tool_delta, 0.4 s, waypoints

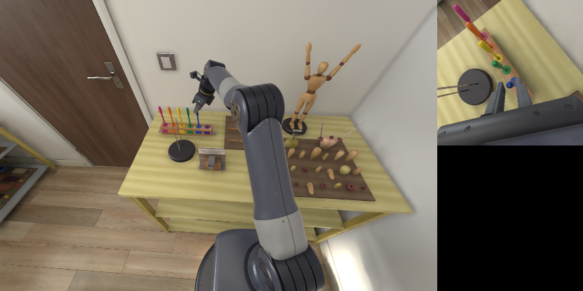R -102 494 645, -39 90 17, 40 0 92, 22. Base. Head 4 50. Camera 662, 0 77 64, 100 0 0

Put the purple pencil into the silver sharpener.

R462526456502497537491 B500500500 E500499
